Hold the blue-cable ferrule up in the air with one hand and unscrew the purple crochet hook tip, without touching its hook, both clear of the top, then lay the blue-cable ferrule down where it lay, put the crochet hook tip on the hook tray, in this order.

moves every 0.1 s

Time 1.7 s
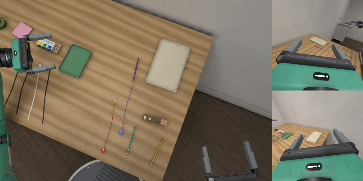C575 R562658254489506599599490512110e585719134 L423669334597506521521504402110e348726254

R500499499 L500499499
Le491494498
Le476483495
L499499498e467475493
Le466472493
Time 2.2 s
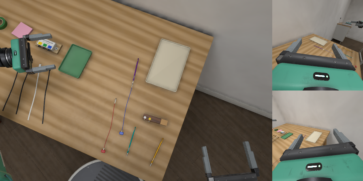C575 R562658254489506599599490512110e586719134 L423669334597507521521504402110e340720252

L499498499e470471494
Le472470495
Le480477496
hold
hold
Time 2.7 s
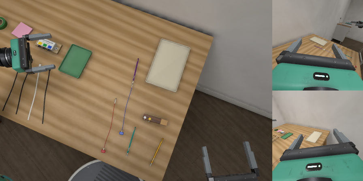C575 R562658254489506599599490512110e586719134 L423669334597506521521504402110e328708250

L501499499501500500500
L503500498504500502500
L506501497509501505494
L511503497517502509500
L516506496525504514492
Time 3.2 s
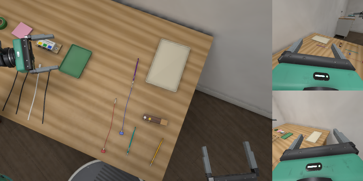C575 R562658254489506599599490512110e586719134 L425670333597510521519518404104e329708251

L522509495534506519500
L527511494541509522492e499481519
L529511493544513524500
L529512493545516525492
L528512493544519525500
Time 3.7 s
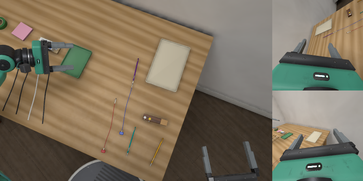C575 R562658254489506599599490512110e586719134 L439676331592534520483579441080e329698261

L529513494544522525491
L528513493543525524500
L527514493541527524492e522490530
L528515493539530524500
L528514493538532523492
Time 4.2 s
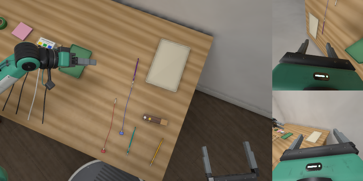C575 R562658254489506599599490512110e586719134 L456685328577562516437569535055e337689277

L528515493536535523500
L526515493534536523492
L526516493532539522500
L526516493529541521492
L525517493527543521500
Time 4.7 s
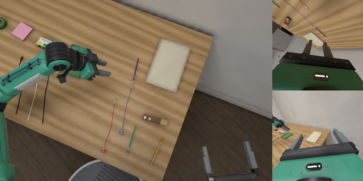C575 R562658254489506599599491512110e586719134 L470694325557581512470507595039e358691291

L525518493525545521492
L524519493522546520500
L523519493520547519493
L521520493517549519500
L520521494514550518500
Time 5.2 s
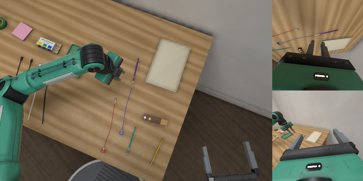C575 R562658254489506599599491512110e586719134 L481704323535594507548476584024e379689300

L517521495511548516500
L515521495508545515500
L512520495506542513500
L510519496503538511500
L507516497502532510500
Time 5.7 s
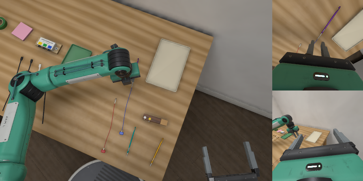C575 R562658254489506599599491512110e586719134 L489716321510600502599490514024e394686304

L505514497501527508500
L503511498500522506500
L502509498499517504500
L501505499499511503500
L500503499500507502500
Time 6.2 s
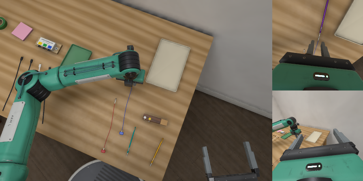C575 R562658254489506599599491512110e586719134 L491721320500600500598500482024e401686305

hold
hold
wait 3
L498498499
hold
hold
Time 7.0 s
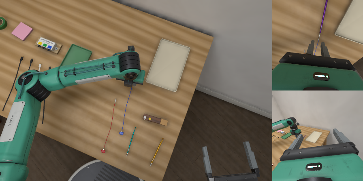C575 R562658253489506599599491512110e586719134 L491721320500600500598500480024e401685305

hold
L500501500500500500496
L501504500500500500489
L502508500
L502511500
L502513499
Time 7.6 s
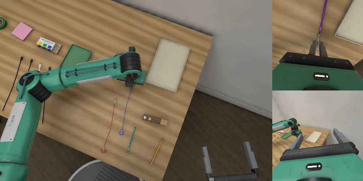C575 R562658254489506599599491512110e586719134 L492725320500600500598500480013e402687304

L501514499
L500513499
L499511500
L499508500
L499506499
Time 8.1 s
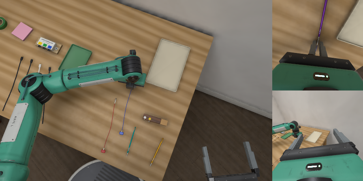C575 R562658254489506599599491512110e586719134 L492731320500600500598500480013e402690303

L499504499
hold
L499501500
L499501500500500500487
hold
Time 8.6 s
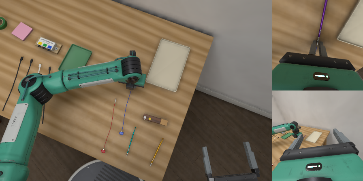C575 R562658253489506599599491512110e586719134 L492732320500600500598500480013e401690303

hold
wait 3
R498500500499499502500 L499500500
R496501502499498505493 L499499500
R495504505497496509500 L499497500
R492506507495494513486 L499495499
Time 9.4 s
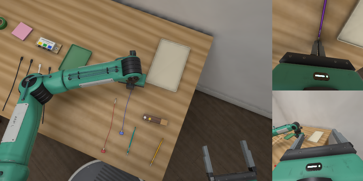C575 R561659255485508599599498515103e585719135 L492732320500600500598500480004e402690303

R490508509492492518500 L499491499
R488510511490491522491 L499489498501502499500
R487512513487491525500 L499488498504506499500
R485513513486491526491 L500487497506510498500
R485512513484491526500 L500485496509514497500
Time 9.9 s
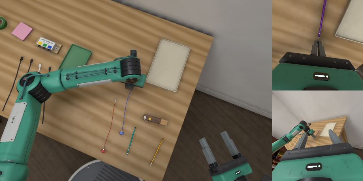C575 R555665261465516592588541526077e585721144 L492727319502600505596500472005e400688304

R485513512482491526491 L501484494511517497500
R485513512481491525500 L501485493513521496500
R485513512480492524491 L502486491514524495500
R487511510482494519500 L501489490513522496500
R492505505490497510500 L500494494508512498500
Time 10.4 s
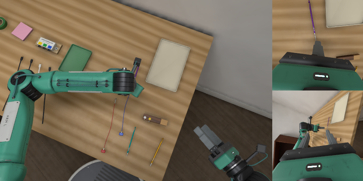C575 R548672268443525578557581516059e584720155 L493720315514596525579504439000e394684305

hold
hold
R499499499500500500500 L499500501499499500515
L499500502499498500500
L499502505497495501500
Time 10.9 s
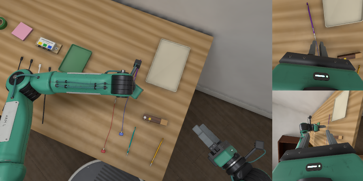C575 R547672268441526577554583514059e584720156 L493720316515595526578505438015e393684305

L499505507494492502500
L499509507490488503500
L498511505488485504500
L498513503488484504500
L498514501489484504500
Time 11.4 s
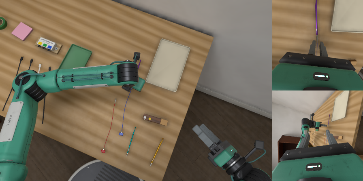C575 R548672268441526577555583514059e584720156 L493725319505599511590500457015e398686304

L498513499491487504500
L499511499493490503500
L499509499496493501500
L499508499498497500500
L499506499499499500500
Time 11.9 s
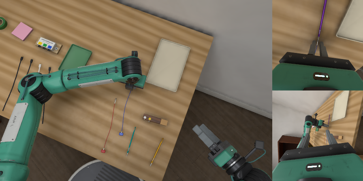C575 R547672268441526577555583514059e584720156 L492731319500600500596500472015e401690303

L499505499
hold
L499503499
hold
L499503499500500500485
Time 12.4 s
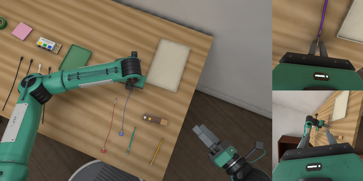C575 R547672268441526577555583514059e584720156 L492732319501600500596499472014e401690303

hold
hold
L499503500500500501500
hold
hold
R499499501499500500500 L499502500
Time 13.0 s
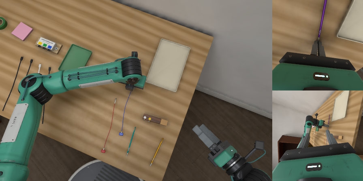C575 R547672268441526577555583514059e584720156 L492732319501600500596499472004e401690303

R497499501498499501497 L499501500
R495499502496499503500 L499499500
R493499503494499504500 L498496500
R490498504491498505500 L499493499501501500500
R488497504489497506494 L499490498502502499500
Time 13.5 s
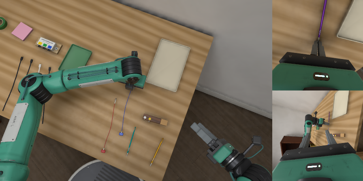C575 R545672270438529573550587507056e585718160 L492731319500600500596500472004e401690303

R486498505487497506500 L500489498504505498500
R486499505486497506497 L500487498506509496500
R486500505486498506500 L500486497509513495500
R486500506485498506497 L500485496511516493500
R486500506485498506500 L500485494513519492500
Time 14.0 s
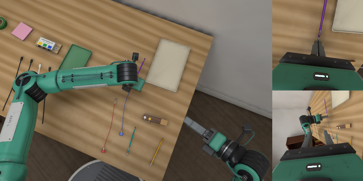C575 R538672273431539561540591487044e586712170 L492725318509599512589498455004e397687304

R486501505485498506496 L501486492515522491500
R486503505486499505500 L501488489517523490500
R486503505485499504497 L501489487518525489500
R486504505485499504500 L501491486518526489500
R487504505485499504497 L501492484518526489500
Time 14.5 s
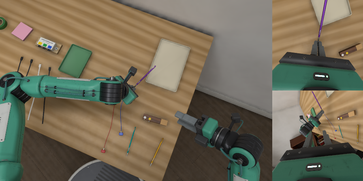C575 R530674276425547547532587463037e585707180 L493719312536588533561504421004e382686302

R488505504485499504500 L501493483518525490500
R487506504484499503497 L501494481518526490500
R488507504484500503500 L501495480517525490500
R488508504485500502500e493496517 L500496481516523490500
R489508503485500502500 L500497482514520491500
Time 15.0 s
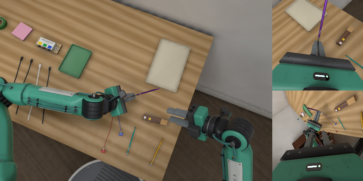C575 R524678279422554532528575440031e583704188 L494716302565567535524525406004e366686297

R490508503485501502500 L500498484512518492500
R491508502486501501500 L500498486510514494500
R493508500488500500500 L500499489507511496500
R494506500491500500500 L501499491505508497500
R496504500493500500500 L500499494504505498500
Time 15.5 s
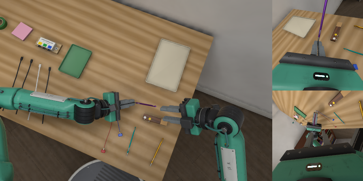C575 R520682280421559519526559424031e581701194 L494715296579555527505539408004e358686294

R497502500495500500500 L500499496502503499500
R498501499 L501499497501502499500e500494502
R500500499499500500500
hold
hold
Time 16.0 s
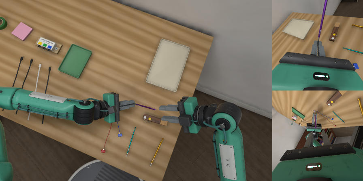C575 R519683281421560516526555421031e580700195 L494715295581553526502541409004e358684294

hold
hold
R500499498
R500499497 L501499498
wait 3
R497503501495506503500
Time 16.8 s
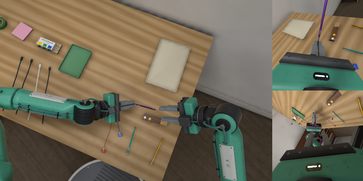C575 R519683280421560516526555421031e580701195 L494715295581553526502541409004e358684294

R493508505489514507500
R488516510481524512500
R484522513474532515500e491524488
R481526513470537517500e490527486
R479525510469538517489e491524486
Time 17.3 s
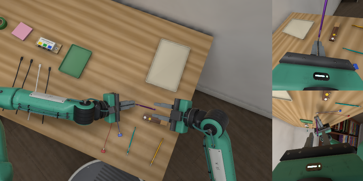C575 R512692286420551532476522405031e577710190 L494715295581553526502541409004e358684294

R479523508471536516500e492520488
R482519507476530513500e492515493
R487514505483522509500
R493508502489513506500
R497503500495506503500
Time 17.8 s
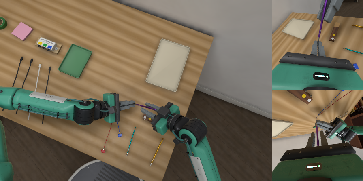C575 R504701290429551548436480426020e574717186 L494715295581553526502541409004e358684294

hold
hold
R500499499500500500500
hold
hold
R500499498500500500480
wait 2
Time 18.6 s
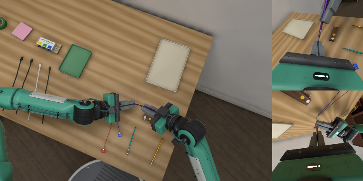C575 R504702290429551549434476429005e574717186 L494715295581553526502541409004e358684294

hold
R500499499501499500500
R500499499505493497500
R500499499511486494500
R500499499520476489500
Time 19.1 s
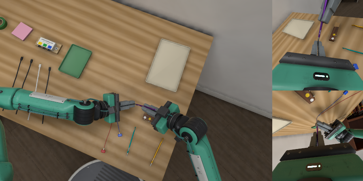C575 R504702290427550546440485421005e574717187 L494715295581553526502541409004e358684294

R500499500528466485500
R500499500532460483500
R500499500533459482500
R500499500534459482500e492484525
R500499500534459482500
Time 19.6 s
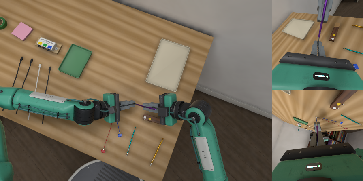C575 R504702291419556518515550415005e572710197 L494715295581553526503541409004e358684294

R500499500534459482500
R500499499534460482500
R500498499534459482500
R500498499534459482500
R499498499534459482500
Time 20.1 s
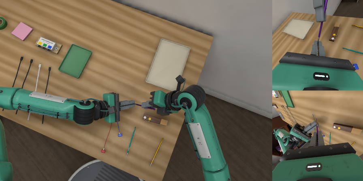C575 R504702291435576503575565490005e570698208 L494715295581553526503541409004e358684294

R500498499533459483500e498485511
R500498499534459483500
R499498499534459482500
R499498498534459482500
R499498498533459483500
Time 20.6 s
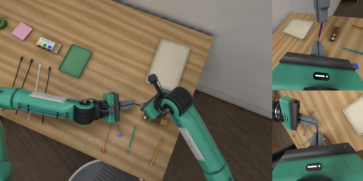C575 R503701291458590514564518575005e572690211 L494715295581553526502541409004e358684294

R500499498533459483500
R500499498533459483500
R500499498533459483500
R500499498533458483500e514506482
R500499498533458483500
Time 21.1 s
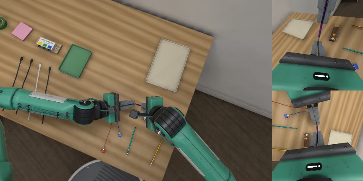C575 R503701290466585541491454588005e579689205 L494715295581553526502541409004e358684294

R500500497533459483500
R500499497533459482500
R500500498532459482500
R500500498532459482500
R501499498533459483500
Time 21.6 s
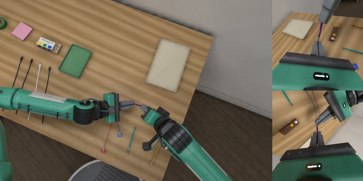C575 R503702290453566558427433517005e587692192 L494715295581553526502541409004e358684294

R501499498532460483500 L500499499501500500500
R501499498530463484500e511492486
R502499498524471487500e509488492
R502498498517479490500
R501498498509489494500
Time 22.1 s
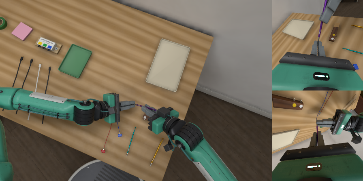C575 R504702290436554555423459451005e592689185 L494715295581553526502542409004e358684294

R501498499503496498500
hold
hold
R501498498500500500513
hold
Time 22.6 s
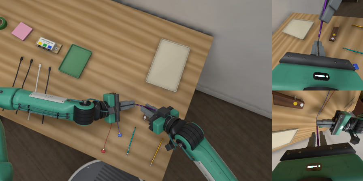C575 R504701290435554554424460449018e592690185 L494715295581553526502542409004e358684294

hold
hold
R500500499500501500500
R500500499495506502500
R499499499490513505500
R498498499482522510500e496502506
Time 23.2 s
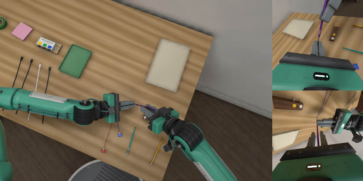C575 R504701290438556556421454459018e592689185 L494715295581553526502542409004e358684294

R498499498475531514500
R499499499470537516500
R499499500468540517500
R499499500467541518500
R499499500467541518500
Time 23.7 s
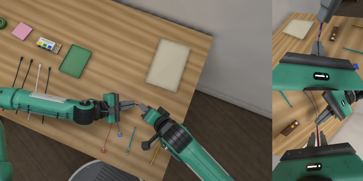C575 R503701290457571556439432540018e588688193 L494715295581553526502542409004e358684294

R499498500467541518500
R499499500466541518500
R500499500467541517500
R500498500467541517500
R500498499467541518500
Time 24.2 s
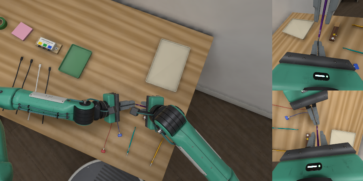C575 R503701290466587536504463593018e579686206 L494715295581553526502542409004e358684294

R501499499467541518500
R501500499467541517500
R501500500467541517500
R500499500467541518500e489512505
R501499499467541518500
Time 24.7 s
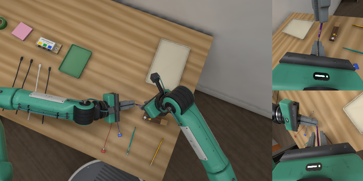C575 R503701291452587508574535558018e573688211 L494715295581553526502542409004e358684294

R501500499468540517500
R501500499468541517500
R501500499467542518500
R501500498467541518500
R501500498467541518500
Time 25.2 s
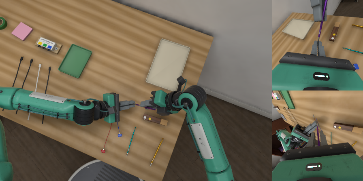C575 R504702291429571505566568468018e573697207 L494715295581553526502542409004e358684294

R501500498467541518500
R500500498467541518500e504522478
R500500498466541518500
R500500497467541518500
R501500497467541518500
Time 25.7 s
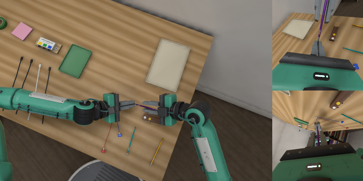C575 R504702291419554525496537407018e576707194 L494715295581553526502542409004e358684294

R500499497467541518500
R499499498468539517500e503511483
R499499498474532514500e498513489
R499499498481523511482
R500499499490513506500
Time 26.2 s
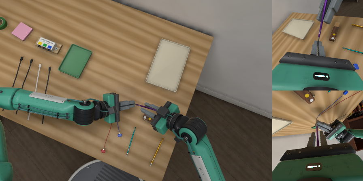C575 R504702290428551547437482424007e578712186 L494715295581553526502542409004e358684294

R500499499496505502500
hold
hold
R500499499504495498500
R500499499509488495500
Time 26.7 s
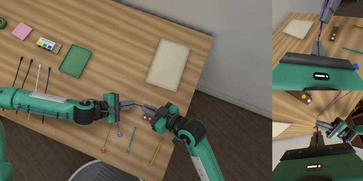C575 R504702290429551548436480426005e578712186 L494715295581553526502542409004e358684294

R500499499517478491500
R501500500526468486500
R501499500531462483500
R500499500533460482500
R500499500534459482500
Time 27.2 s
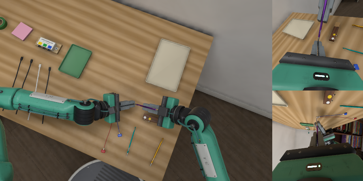C575 R504702291420552530479524405005e576708193 L494715295581553526502542409004e358684294

R500499500534459482500e490485526
R500498500533460482500
R500498500533460482500
R500498500534459482500
R500498499534459483500
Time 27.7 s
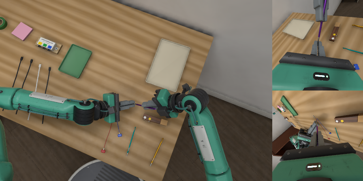C575 R504702291428569505561567458005e572698206 L494715295581553526503542409004e358684294

R500498499534459482500
R500498499534460483500
R500498499533460483500
R500498499534459483500
R500498498534459482500e504492500
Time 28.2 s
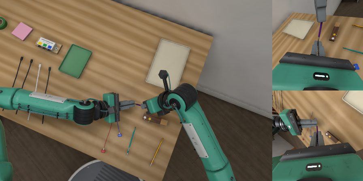C575 R504701291450586507576540551005e573689211 L494715295581552526502542409004e358684294

R500498498534459483500
R500498498533459483500
R500498498533459483500
R500499498533459483500
R500499498533460483500
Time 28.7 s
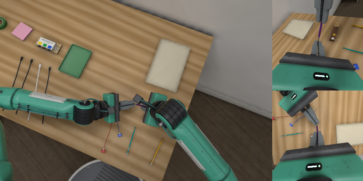C575 R503701291465589528527480594005e578687207 L494715295581553526502542409004e358684294

R500499498533460483500
R500499498533459482500
R500499498533459482500
R500500498533459483500
R501500498533459483500
